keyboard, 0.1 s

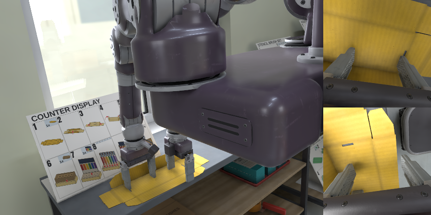R 11 483 827, -2 100 2, 56 3 -83, 94. L -126 488 810, 0 100 0, -81 0 -58, 88. Base. Camera 502, -3 29 96, 99 11 0

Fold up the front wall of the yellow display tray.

L> f1
